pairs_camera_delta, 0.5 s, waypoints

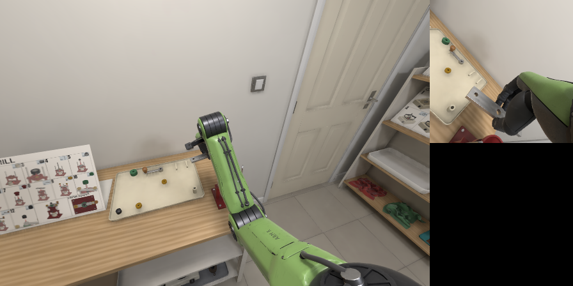R -29 42 694, 18 73 66, -42 -55 72, 19, tips 15 29 124, 24 63 126, 6 63 125, -10 43 55. Base. Camera 1581, 0 -80 -60

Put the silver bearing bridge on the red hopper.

position x=-2 y=+0 z=+2 rotation rx=-0.1 ry=+0.0 rz=-0.1 grip=-15 thumb thumb_x=+2 thumb_y=+20 thumb_z=-7 index index_x=-2 index_y=-10 index_z=-3 middle middle_x=-1 middle_y=-8 middle_z=-3 ring ring_x=+0 ring_y=+0 ring_z=+0 | base forward=-4 left=+0 turn_left=-5.1
